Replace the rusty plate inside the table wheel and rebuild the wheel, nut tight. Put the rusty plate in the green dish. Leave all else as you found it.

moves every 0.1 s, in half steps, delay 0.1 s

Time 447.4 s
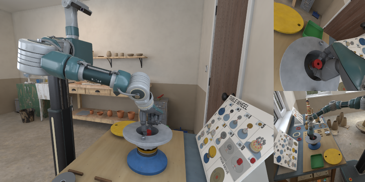C509 R513562381501600499542501591014t516527624i515567625m506545563r490542556l478542551e425492359

R494498501502382504500
R494496501501382503500e621496596
R494494501501400503500
R497494501501442503500
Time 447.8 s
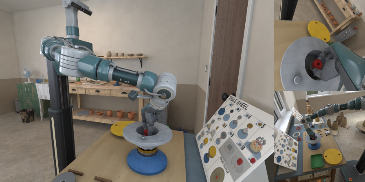C509 R513562381501600500463501593014t515527624i515567625m506545563r490542556l478542551e447495374

R494496501500480504500
R494496501
R496496502499500502500
hold
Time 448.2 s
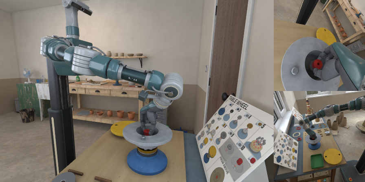C509 R513562381500600500448500585014t514527624i515567625m506545563r490542556l478542551e454494381

hold
R496482502
R496464502
R495442511500512500500
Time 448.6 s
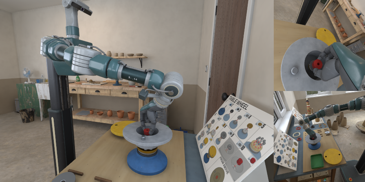C509 R513560380500600500447500585014t514527624i515567625m506545563r490542556l478542551e454494381

R493430526500522500500e468466457
R487446544500542500500e448474444
R484474563500560500500e437490442
R481498576500574500500e423502443
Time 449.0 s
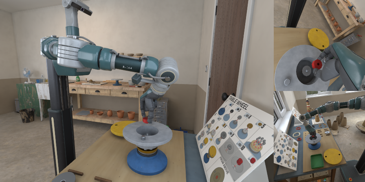C509 R512549386500600499466501594014t514527624i516567625m506545563r490542556l478542551e447488372

R482504578500576500500
R482502578500576500500
R482502578500576500500
R482504578501578498500e447486472
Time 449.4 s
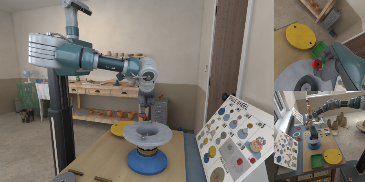C509 R509550401500600498517502599014t514527624i516567625m506545563r490542556l478542551e432487361

R483504577501576498500t503515496r500501500
R485502570501570498500
R486502564501562498500
R486502560500558500500
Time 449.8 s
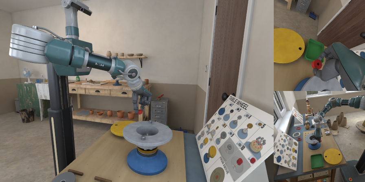C509 R505550415500600499562501578014t516527624i516567625m506545563r490543556l478542551e423484357

R485502559500556500500e503508502
R485502562500558500500e507538507
R484502563500562500500e517556515
R486502569498570499500
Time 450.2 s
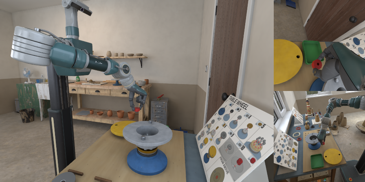C509 R502551427499600500588501548014t516527624i516567625m506545563r490543556l478542550e424485357

R487502574498574499500
R486502576498576499500
R485516573498574496500
R486542569498570496500
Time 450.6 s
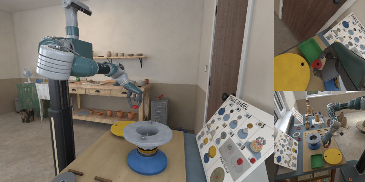C509 R499552441499600500600501499014t516527624i516567625m506545563r490543556l478542550e435496365

R488572554498554499500e552570575
R492594532499532502500e522560551
R494604513499514502500e498550529
R493602503e487544518
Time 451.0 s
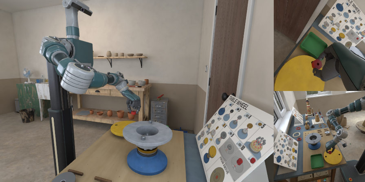C509 R498567450499600500595501468014t516527624i516567625m506545563r490543556l478542550e445510379

R496582502e487534513
R498560503e490524508
R498534503
R499514502
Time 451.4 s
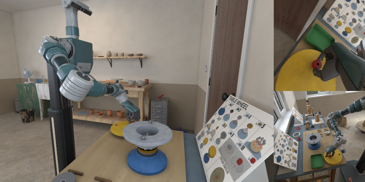C509 R497583450499600500594501467014t516527624i516567625m506545563r490543556l478542550e443517383

R499502502
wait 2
Rt500508499i501491498
R499496502t500501500i500499500
R499494502t500499500i500501500
